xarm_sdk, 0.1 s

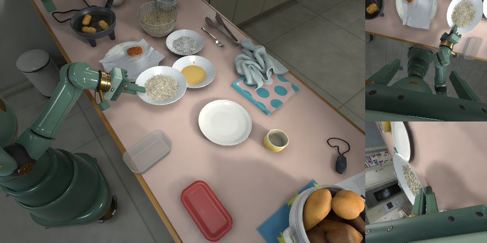R 542 -161 106, 76 -27 -59, -56 21 -81, 4. L 411 -24 423, 0 0 -100, 0 -100 0, 110. Camera 385 -633 697, 30 41 -86, 82 -58 1
right.set_servo_cartesian([542.1, -160.8, 105.9, -126.3, 0.2, -109.9])
right.set_gripper_position(29)
left.set_servo_cartesian([411.4, -23.5, 423.2, 180.0, 0.1, 0.0])
left.set_gripper_position(850)

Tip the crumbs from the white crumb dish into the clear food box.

right.set_servo_cartesian([541.7, -160.7, 106.6, -125.8, 0.2, -109.9])
right.set_gripper_position(0)
left.set_servo_cartesian([411.1, -23.3, 423.3, 180.0, 0.0, 0.1])
